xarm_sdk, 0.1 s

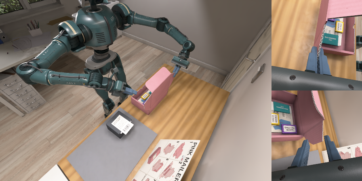R 534 -194 1075, 57 61 -55, 70 0 72, 35. L 599 158 1003, 1 -61 -79, -100 0 -2, 2. Base. Camera 853 -514 1621, -44 48 -76, 74 67 -1
right.set_servo_cartesian([533.9, -193.9, 1075.3, 127.5, -25.1, 119.0])
right.set_gripper_position(268)
left.set_servo_cartesian([598.8, 158.3, 1003.1, -178.7, -37.9, -90.9])
left.set_gripper_position(15)
base.move(0.0, 0.0, 0.0)

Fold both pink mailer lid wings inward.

right.set_servo_cartesian([549.6, -198.8, 1072.1, 137.5, -29.6, 114.4])
left.set_servo_cartesian([598.7, 158.3, 1003.0, -178.8, -37.8, -90.9])
left.set_gripper_position(1)
base.move(0.0, -0.1, 0.0)
